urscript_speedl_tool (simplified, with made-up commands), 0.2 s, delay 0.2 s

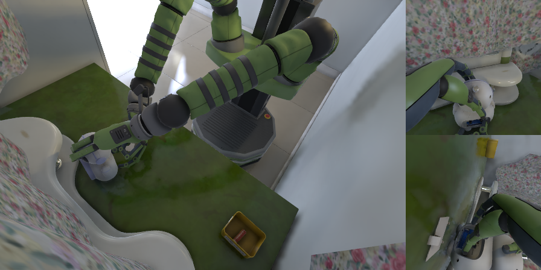R -213 599 303, -64 41 -65, 72 1 -70, 32, tips 14 6 146, 15 74 144, 6 34 81. L -233 506 295, -56 80 21, 66 28 69, 74, tips 17 -7 148, 24 -93 143, 7 -98 143. Camera 644, 9 82 56, 99 -11 0

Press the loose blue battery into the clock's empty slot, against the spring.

right: speedl(in_tool([0.006, -0.001, 0.007, 0.00, 0.00, 0.00]), a=5)
right: rq_move(220)
right: set_thumb([0.003, 0.009, 0.000])
right: set_index([0.000, 0.000, 0.000])
right: set_middle([0.000, 0.000, 0.000])
left: speedl(in_tool([0.000, 0.001, 0.000, 0.00, 0.00, 0.00]), a=5)
left: rq_move(127)
left: set_thumb([0.000, 0.000, 0.000])
left: set_index([0.000, 0.000, 0.000])
left: set_middle([0.000, 0.000, 0.000])
